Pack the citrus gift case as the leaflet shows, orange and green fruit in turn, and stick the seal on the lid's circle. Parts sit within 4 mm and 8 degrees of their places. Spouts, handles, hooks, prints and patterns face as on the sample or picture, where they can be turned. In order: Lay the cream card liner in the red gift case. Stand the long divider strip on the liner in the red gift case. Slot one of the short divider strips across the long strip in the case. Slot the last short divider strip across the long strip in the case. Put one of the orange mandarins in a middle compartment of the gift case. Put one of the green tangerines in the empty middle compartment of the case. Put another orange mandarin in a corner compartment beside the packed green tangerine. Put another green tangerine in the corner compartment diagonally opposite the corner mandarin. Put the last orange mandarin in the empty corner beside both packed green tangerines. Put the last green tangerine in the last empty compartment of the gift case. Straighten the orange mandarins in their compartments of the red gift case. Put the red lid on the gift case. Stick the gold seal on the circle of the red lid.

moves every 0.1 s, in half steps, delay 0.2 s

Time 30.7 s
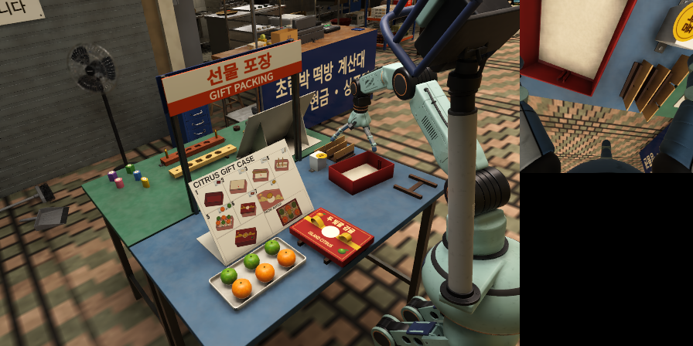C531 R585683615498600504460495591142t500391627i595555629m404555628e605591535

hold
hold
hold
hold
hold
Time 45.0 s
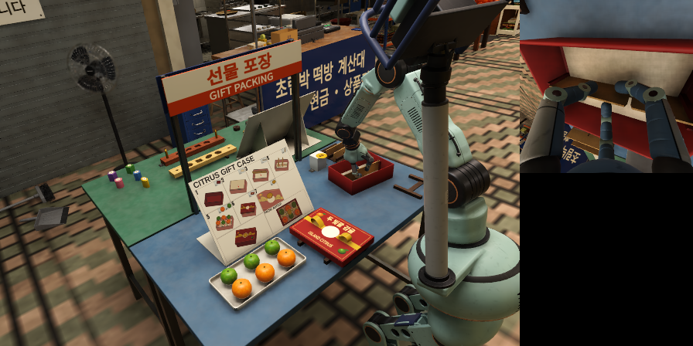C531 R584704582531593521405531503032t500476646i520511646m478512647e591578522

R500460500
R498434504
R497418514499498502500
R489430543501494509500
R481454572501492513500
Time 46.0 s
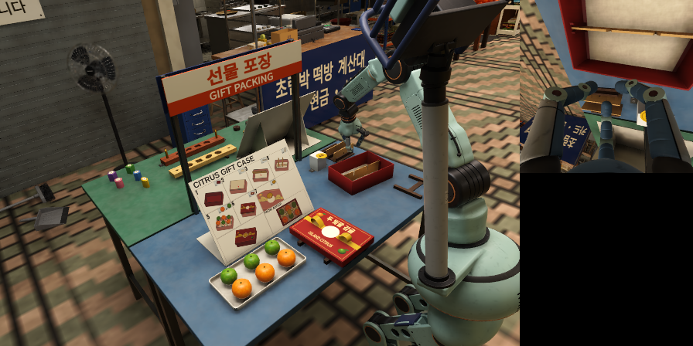C531 R576683607515596525402517495031t500476646i520512646m479512647e596578524

R472494596505490509500
R472496596503490508500
R476500592504490506500
R479514578504492506500
R484528556
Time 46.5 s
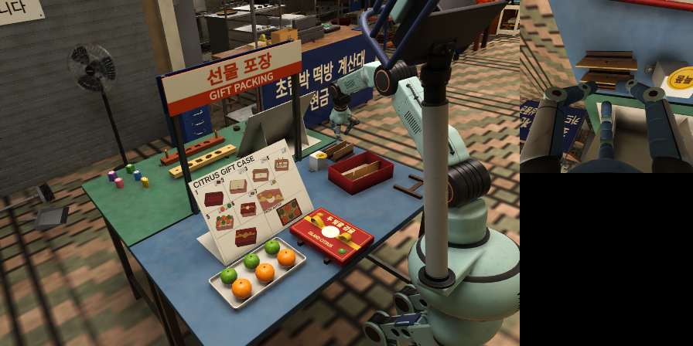C531 R568682636504596528402509485031t500476646i520512646m479512647e594594539

R492532531502498501500
R497528512502498501500
R499516502
hold
hold
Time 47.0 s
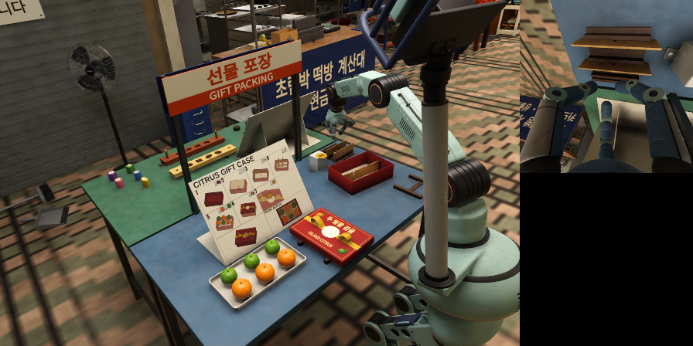C531 R566688642503596529402508483031t500476646i520512646m479512647e593604546

hold
hold
R503516497
R505534493500498500500
R507542492
R507542492
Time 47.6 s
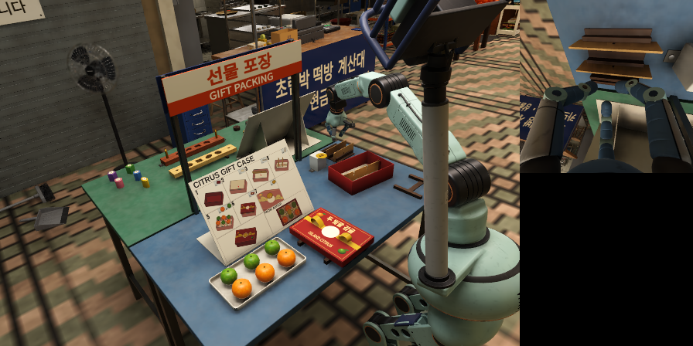C531 R566692641502596529402508483031t500476646i520512646m479512647e593604546

R504540495
R501534498
R501528498
R500520500
R500510500
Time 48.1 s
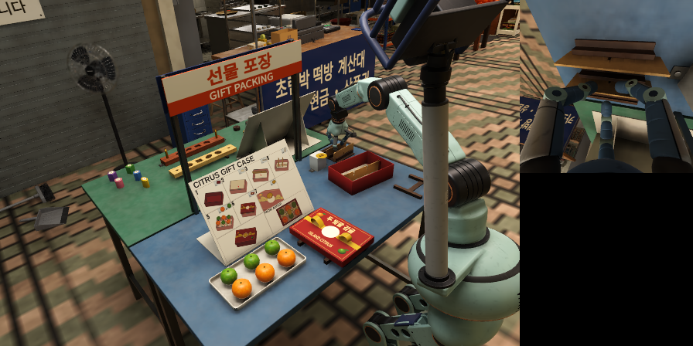C531 R567702640502596529402508483031t500476646i520512646m479512647e593607547

hold
hold
Rt500504501i496498501m505497500
hold
Rt500504500i496498500m505497500
Rt500506500i494497500m505497500
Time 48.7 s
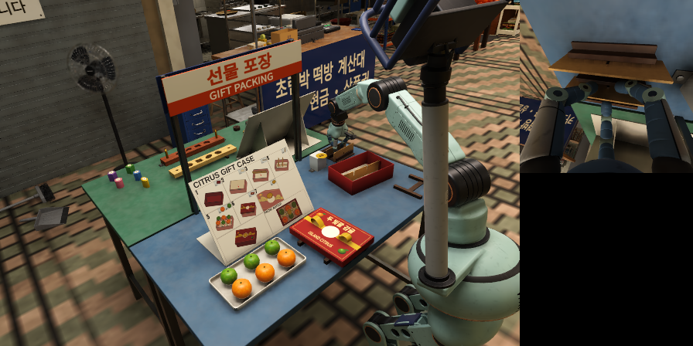C531 R567703640502596529402508483024t500480647i518510647m483510647e593608547

Rt500506500m505497500
Rt500505500i495497500m505497500
Rt500506499i494497499m505497499
Rt500506500i494497500m505497500
Rt500505500i495497500m505497500
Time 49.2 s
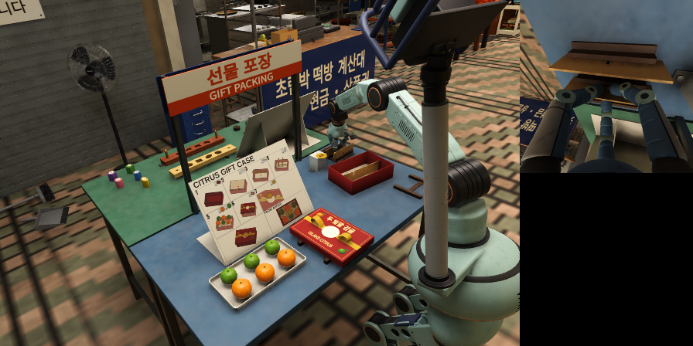C531 R567703640502596529402508483008t500488646i510506647m490506647e593607547

Rt500501500i495497499m500500499
Rt500506497i491495495m509494495
Rt500519488i477487482m525485481
Rt500528480i466482468m537479466
Rt500530477i464481462m538478461
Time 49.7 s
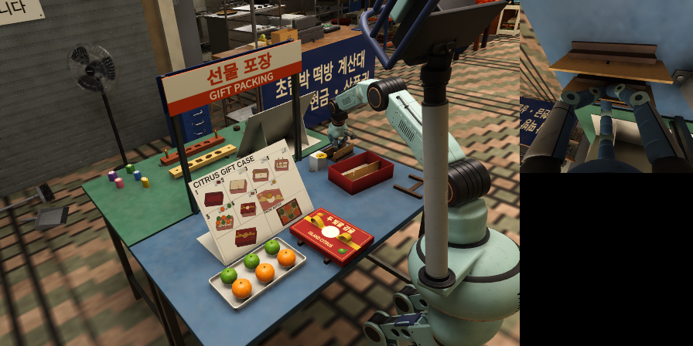C531 R567703640502596529402508483000t500492646i506502646m491505647e593607547

hold
hold
R500498500
R500482500
R500462500
R500440500
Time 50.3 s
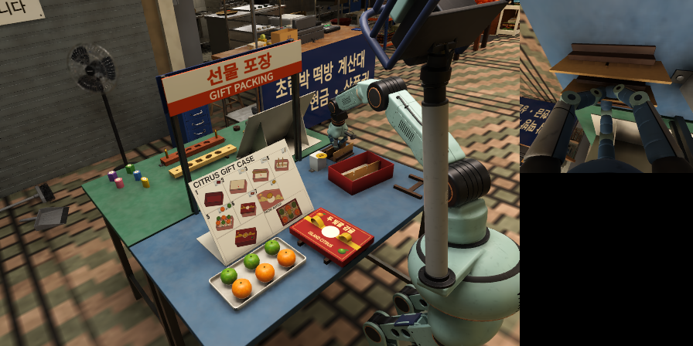C531 R567702640502596529402508483000t500494645i506502645m492505646e593607547

R501424498
R502416486498510504500
R504422469496524505500m536478462
R505452455495536507500
R505478444494546509500
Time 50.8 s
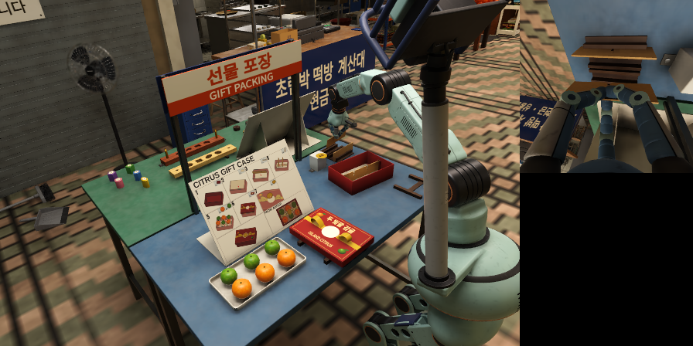C531 R568682637503596528401505491000t500494645i506502645m493505646e595597541

R507494440493550508500
R508498438493552508500
R505500439493550506500
R505500439494550504500
R507500440494552504500
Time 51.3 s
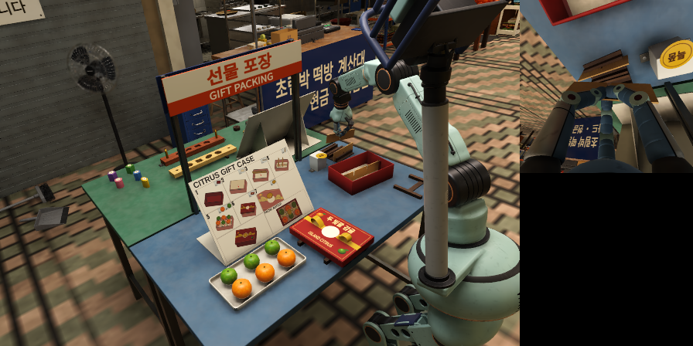C531 R570679622507597521405499532000t500494645i506501645m493505646e595586533

R508498438495552502500
R507498440494550500500
R505500439494552498500
R505500439495552496500
R507500440493550495500
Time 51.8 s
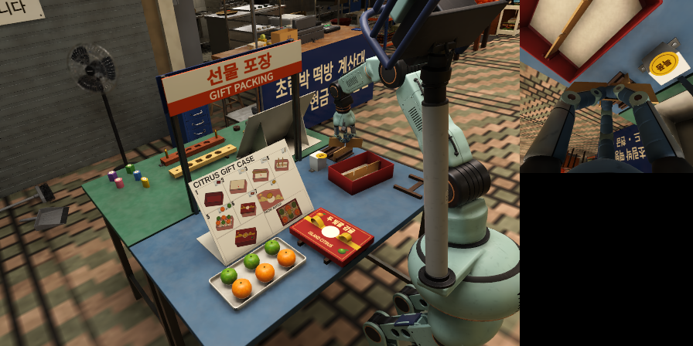C531 R572679605513598512431500572000t500494645i506501645m493505646e595579525

R506500442494550493500
R505500444497550492500
R506500442497550490500
R506502442498548488500
R504512454499540491500
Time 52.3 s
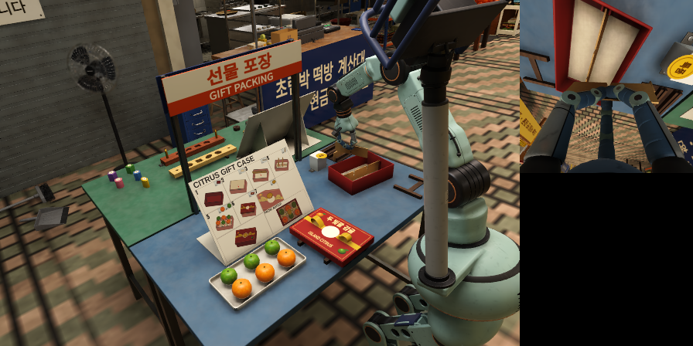C531 R574679586523597499477507597000t500494645i506501645m493505646e595576520

R502524468499528493500
R503528482500516496500
R500526494499506497500
R501516498
R500506500500500500500
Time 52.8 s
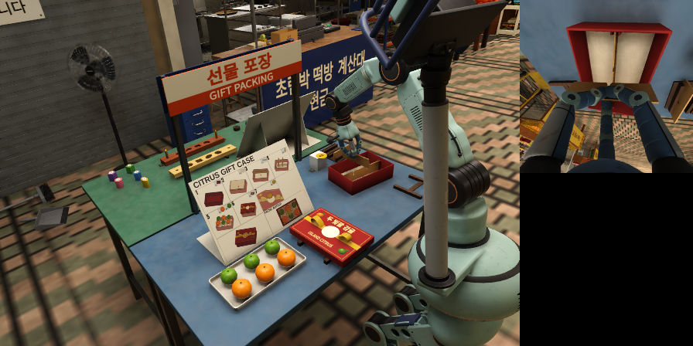C531 R575684578528596493501507600000t500494645i506501645m493505646e593577520

hold
hold
hold
R501498503491504505500
R500498504484510513500
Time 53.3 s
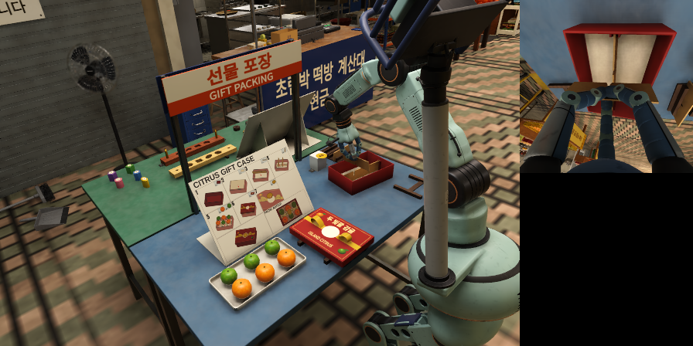C531 R575685578528596492501508600000t500494645i506501645m493505646e593577521

R501500509481512514500
R500504506485510511500
R498512504491506507500
R498518504
R499518502503500503500
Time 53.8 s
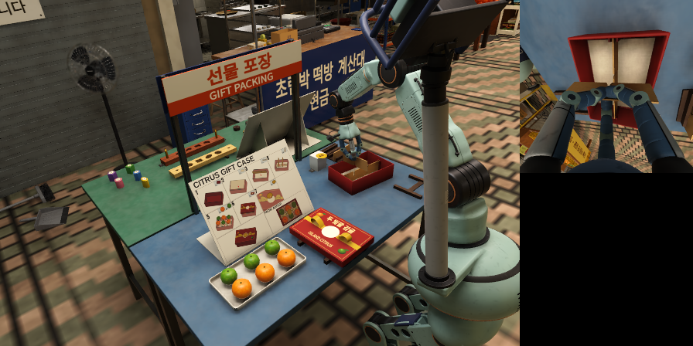C531 R575686579518596478508521597000t500494645i506501645m493505646e594581526

R500514500510500506500
R502512496514500508500
R502514494512500507500
R502514496509500506500
R501518498
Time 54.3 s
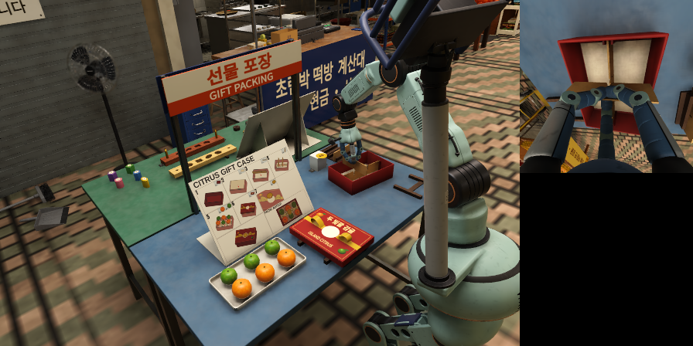C531 R575690579512598485507514599000t500494645i506501645m493505646e595579524

R500520500
R500524500
R501526498
R501526498m536478463
R500516500
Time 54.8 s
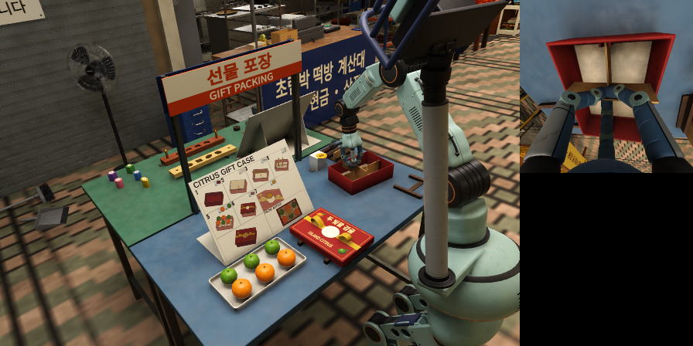C531 R575697579511598487507513599000t500494645i506501645m493505646e595580526

R500508500
hold
hold
hold
Rt500516490i479489484m521487484
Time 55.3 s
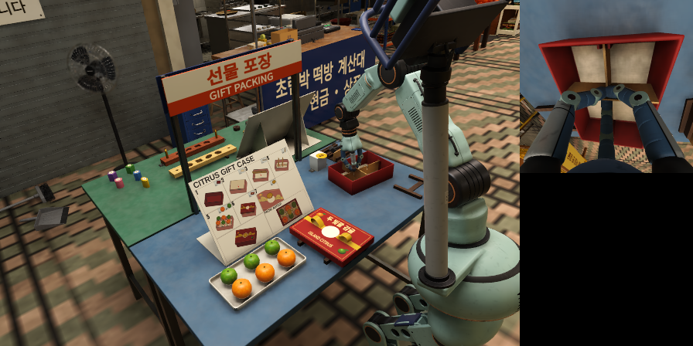C531 R575698579511598487507512599000t500494645i506501645m493505646e594581527

Rt500499500i499500500m501500500
Rt500498500i502501500m498501500
Rt500496500i503502500m497502500
Rt500491500i509506500m492504499
Rt500487501i512508501m487507500
Rt500489501i511508501m490505500
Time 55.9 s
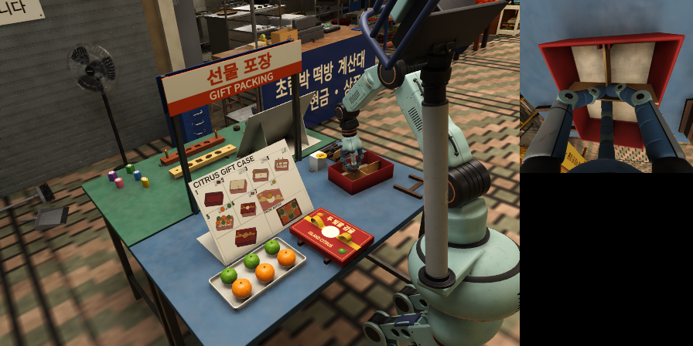C531 R575698579511598487507513599008t500488645i510504645m488507646e594581527

Rm495503501
hold
Rt500499500
R500488500
R500470500m500499500
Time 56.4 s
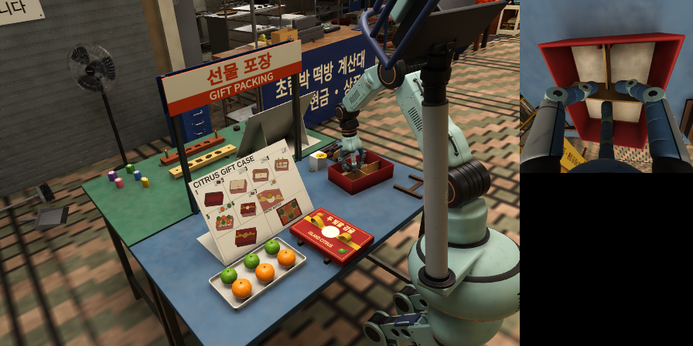C531 R575698579511598487507513599031t500477646i521511647m479512647e594581527

R506462502509496499500
R513470505523490501500
R516486504528486500500
R512504503522488498500
R507518503513494499500
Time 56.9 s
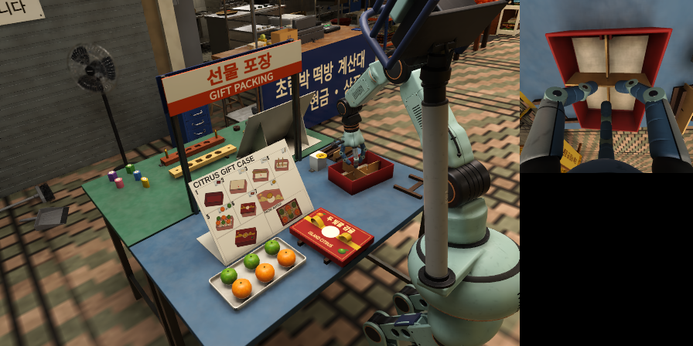C531 R577691580511599501500499600031t500477646i521512647m479512647e597574519

R504530502504500500500
R503532499
R501530498500502500500
R500524500t500499501
Ri500501501
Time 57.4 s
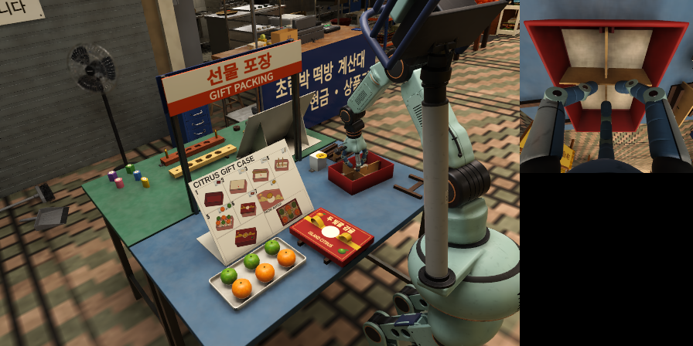C531 R578698580512599507499493600031t500477646i520512646m479512647e596575520

R500502500
R500492500t500498501
R500472500t500498501
R500450500
R500442500t500500499
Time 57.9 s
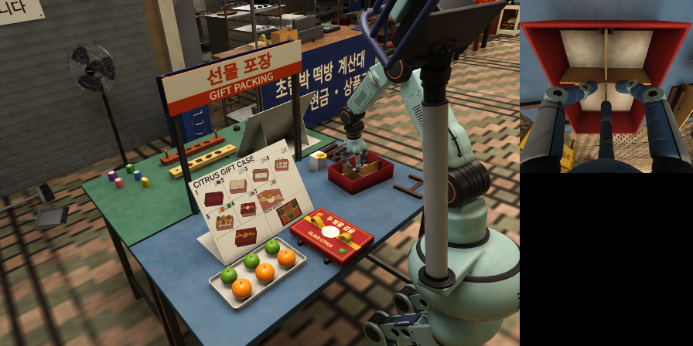C531 R578695580512599507499493600032t500476647i521512647m479512647e597574519

R502448501
R502458501t500501500
R500470500
R500482500
hold
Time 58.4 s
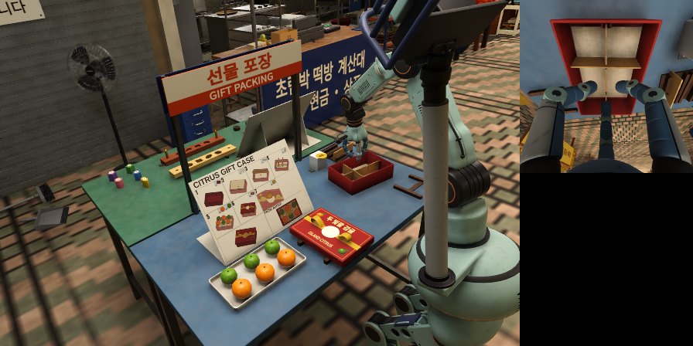C531 R578683580512599507499493600032t500476647i521512647m479512647e600569513

hold
hold
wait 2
R500500511502510501500
R498500525504520502500
R498500542506532502500
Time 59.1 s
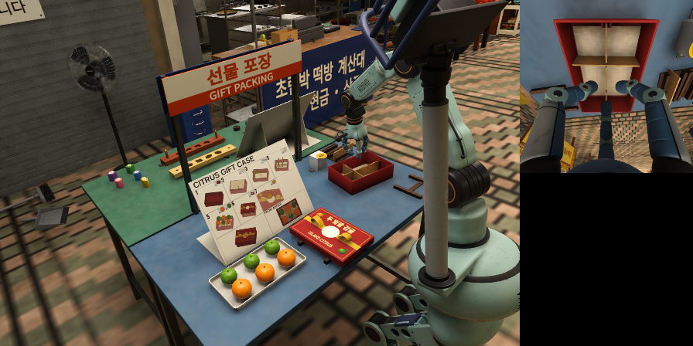C531 R578682581512599507502493600032t500476647i521512647m479512647e600569513

R498500553507542503500
R498498559509550504500
R497498561511552505500
R498498564511552505500
R497498566511552505500
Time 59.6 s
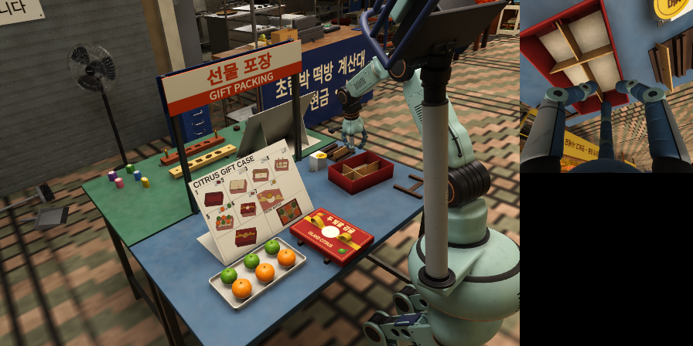C531 R577681597512599509546486588032t500476647i521512647m479512647e598575521

R497498566511552505500
R497498566511550505500
R497500566511550505500
R497500566511552505500
R498500564509552504500
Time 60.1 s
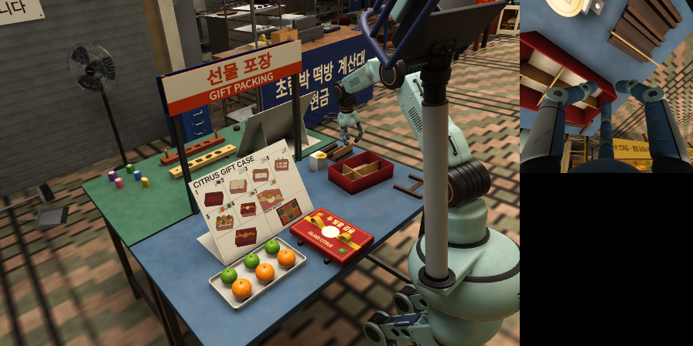C531 R577681616514598512582482554032t500476647i521512647m479512647e596585532

R496502563509550504500
R498516553509540504500
R498530536507528503500
R499532519506516502500
R499528508
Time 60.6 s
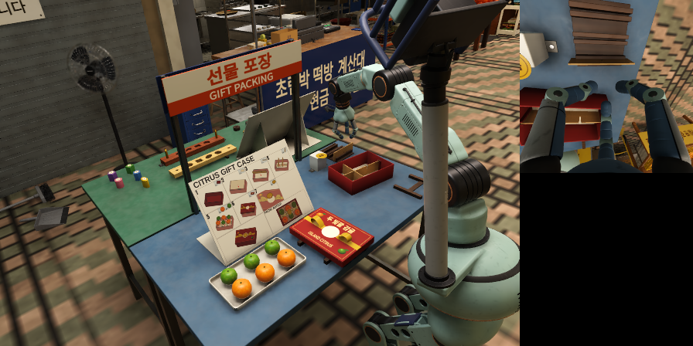C531 R576684629516598513596482520032t500476647i521512647m479512647e594599543

R499516502
R500506500500500500500
R500500500
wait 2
R495516507
R492532514500498500500
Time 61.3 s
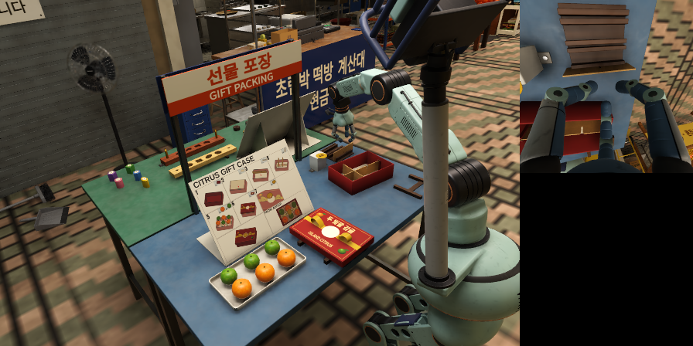C531 R576688630516598514597482517032t500476647i521512647m479512647e594601544

R491544516
R492544514500498500500
R494540509
R496534505
R497528501
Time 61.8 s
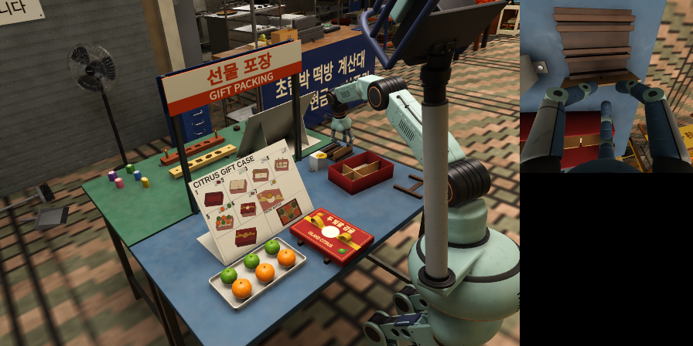C531 R574697633516598513597482519032t500476647i521512647m479512647e592609548

R500520500
R500510500
R500504500
R500500500500498500500
hold
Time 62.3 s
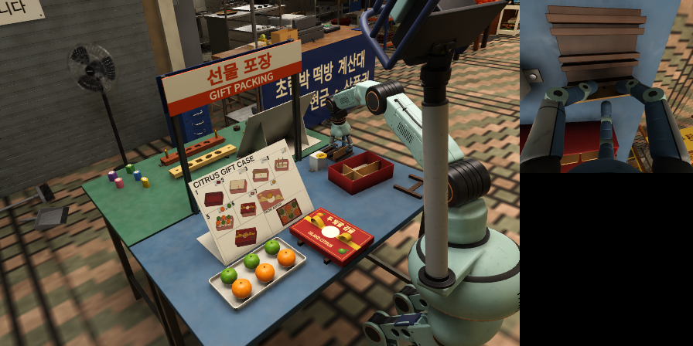C531 R573703634515598514597482519032t500476647i521512647m479512647e592611549

hold
Rt500506500i495496500m505498500
hold
Rt500506500i494496500m505497500
Rt500506500i494497500m505497500
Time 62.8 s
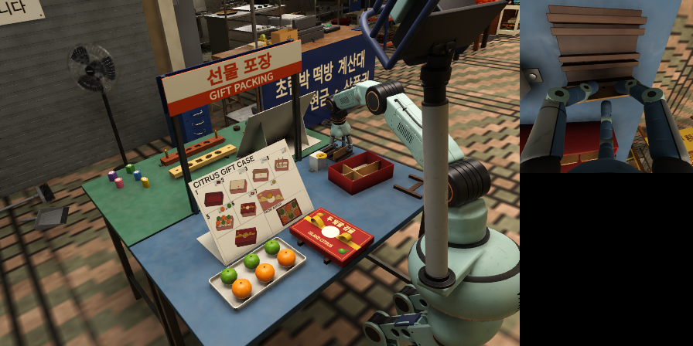C531 R573703634515598514596482520022t500482647i517509647m483510647e592611549

Rt500506500i494497500m505497500
Rt500506499i494497499m505497499
Rt500506499i494497499m505497499
Rt500505500i494497500m505497500
Rt500504500i495497500m502499500
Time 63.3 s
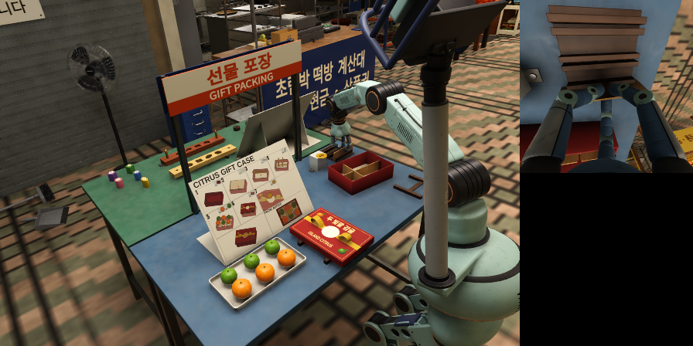C531 R573703634515598514596482520006t500490646i509505647m489506646e592611549

Rt500505500i499500500m499500500
R500502500t500507496i490494493m510494494
Rt500519487i475486480m525485481
Rt500528477i465479464m537479466
Rt500530476i464479461m538478462
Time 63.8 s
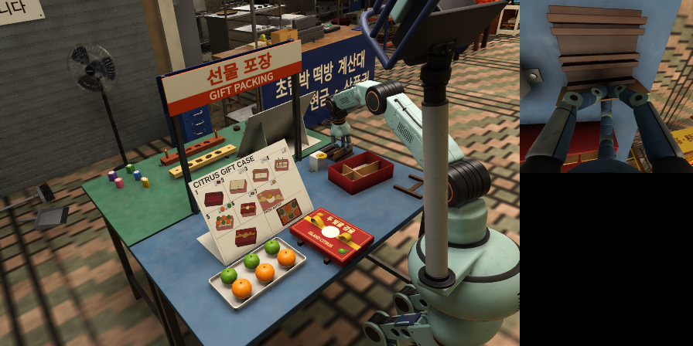C531 R573703634515598514596482520000t500494646i506504646m491505646e592611549

hold
Rt500528477m537479463
R500496500
R500482500
R500464500
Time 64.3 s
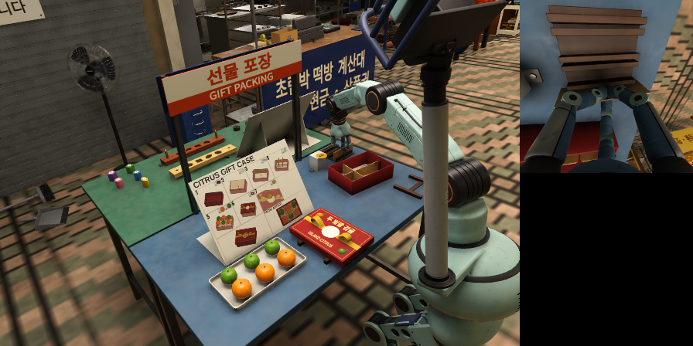C531 R573703634515598514596482520000t500495645i505503646m492505646e592611549

R500440500
R501422498
R505416487500490500500
R511422472497476501500
R518448456495462502500
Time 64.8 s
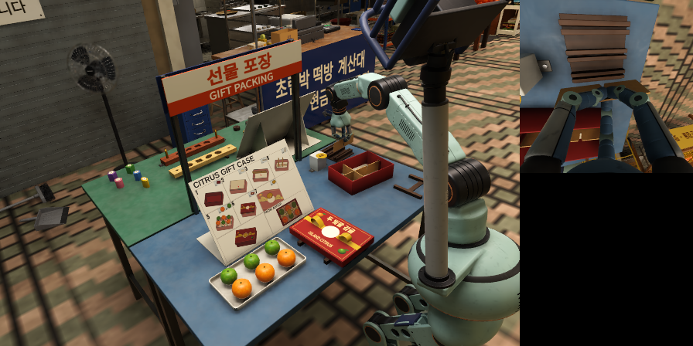C531 R574684632514598515595482525000t500495645i505503646m492505646e594603545

R522476446495452502500
R523492443497450501500
R523498443497450501500
R524498441497450501500
R524498441497448501500
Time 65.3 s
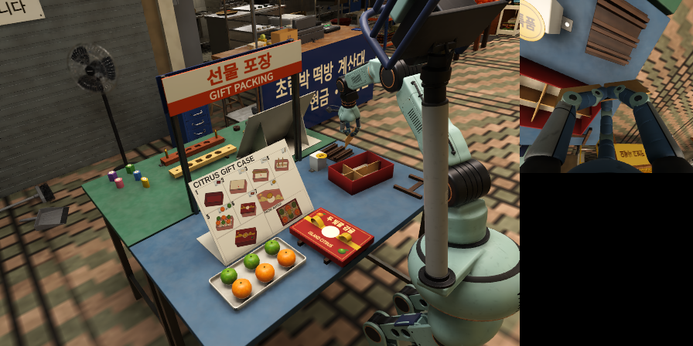C531 R579679619506598517578485561000t500495645i505503646m492505646e599584532

R522498440499448502500
R522498440500450500500
R524498441500450500500
R524500441500448500500
R523500443503450499500
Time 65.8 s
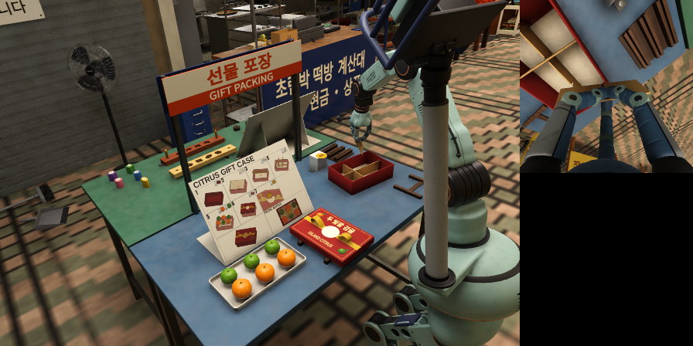C531 R586678600496598518536485592000t500495645i505503646m492505646e605572519

R523502443503452499500
R517512453503460499500
R513522468502472501500
R508528481500484500500
R503526493
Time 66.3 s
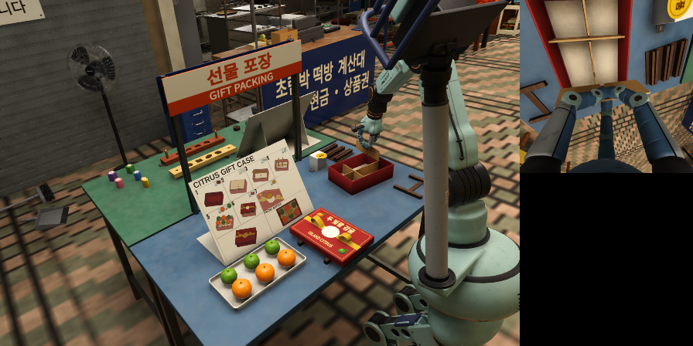C531 R591682588489598518502482598000t500495645i505503646m492505646e609566510

R501516498
hold
R500500500
R500500500500498500500
hold
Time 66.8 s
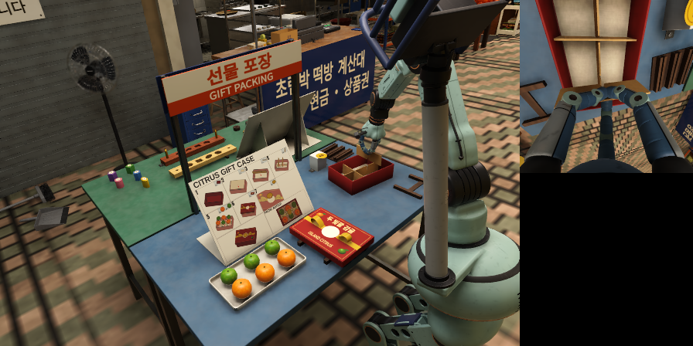C531 R591684588489598518500482598000t500495645i505503646m492505646e608567512

hold
R499500497509500504500
R500502496519500508500
R500504494520500510500
R502508496517500507500t500528478
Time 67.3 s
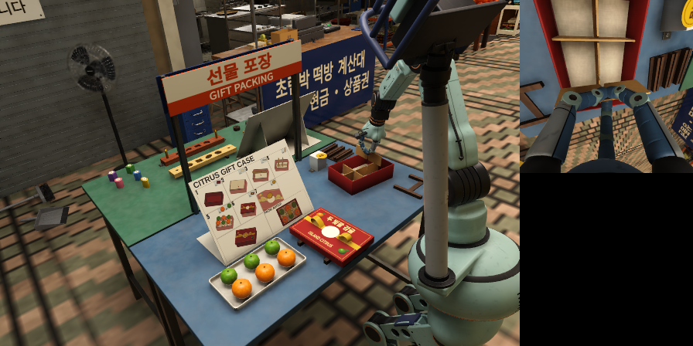C531 R591685587487596525500475597000t500495645i505503646m492505646e609565509

R503514497511500505500
R502518496504500502500
R501518498494500498500
R500514500488500493500
R498512504486500492500
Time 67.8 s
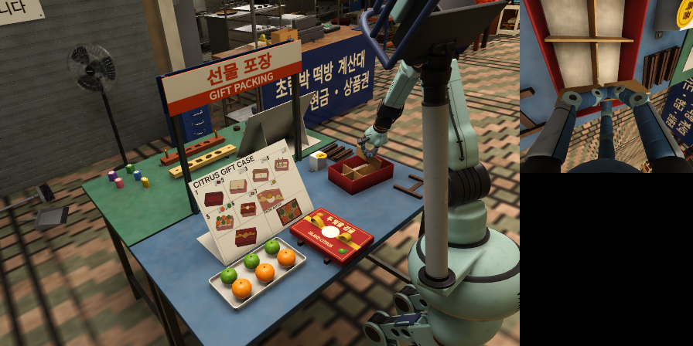C531 R591689587484594530501470595000t500495645i505503646m492505646e609565510

R498514506488500493500
R498516504493500495500
R499518502
R500520500
R500524500
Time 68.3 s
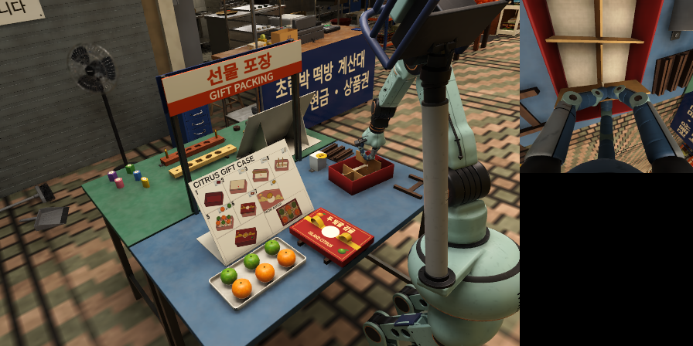C531 R591692587489597523500477597000t500495645i505503646m492505646e608568515

R500524500
R500524500
R500516500
R500508500
hold
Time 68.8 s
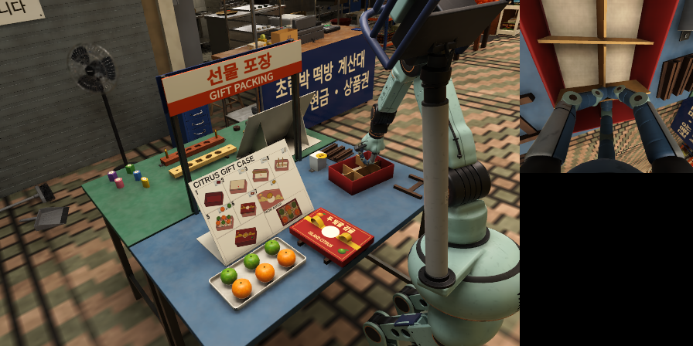C531 R591698587489597523500477597000t500495645i505503646m492505646e607571518

hold
Rt500527478i465479462m536479464
Rt500518486i474485475m527484476
Rt500498497i496497493m507496493
Rt500483502i513508501m490506501
Rt500483502i515509502m487508502
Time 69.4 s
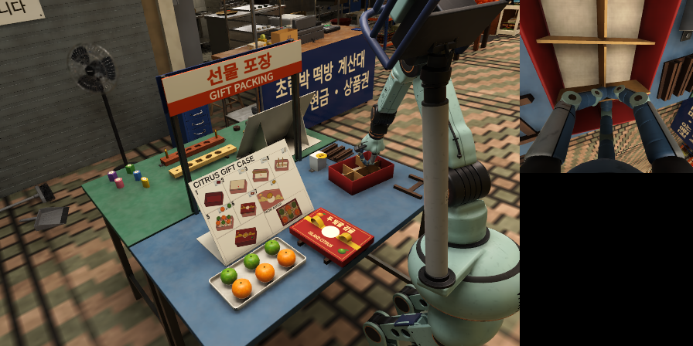C531 R591698587489597523500477597000t500493644i506503645m491505645e607571518

Rt500483503i514510503m486508503
Rt500494501i508505501m493504501
Ri503502500m499501500
R500498500
R500482500t500501500
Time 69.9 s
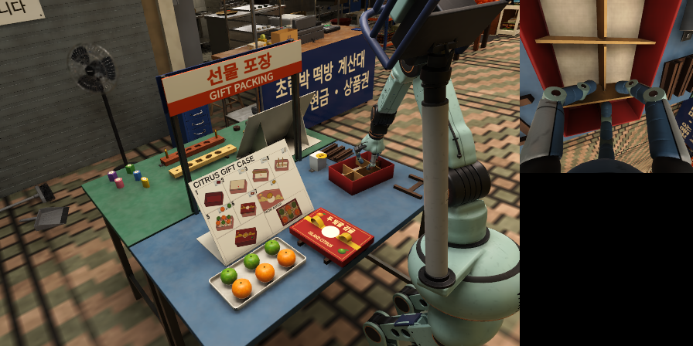C531 R591698587489597523500477597033t500475647i521512646m478513647e607571518

R500468500499500497500
R502466505491500490500
R507474509485502479500
R512484513481502473500
R512494513482502471500
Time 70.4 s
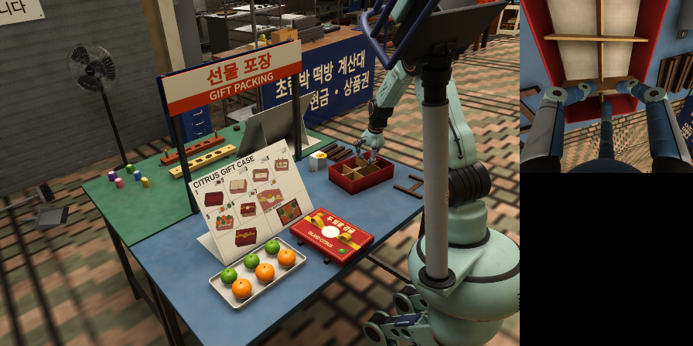C531 R592692588497598517498483599032t500476647i521512646m479512646e606570516

R509508510487502480500
R502522505495502491500
R499530502
R497532501501500498500
R497530501i500500501
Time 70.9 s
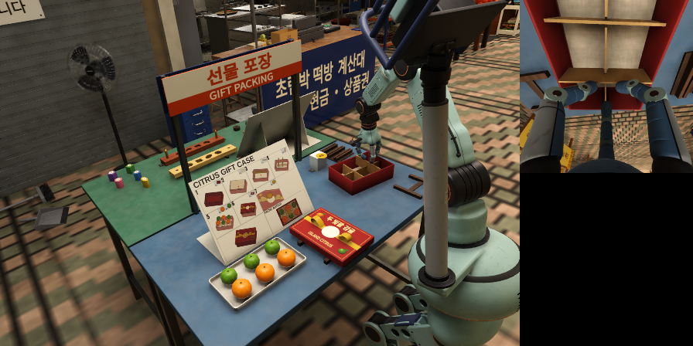C531 R594694590511599507498493600032t500476647i521512646m479512646e603575523

R500524500500500500500
R500514500
R500508500
R500498500i500499501
R500482500
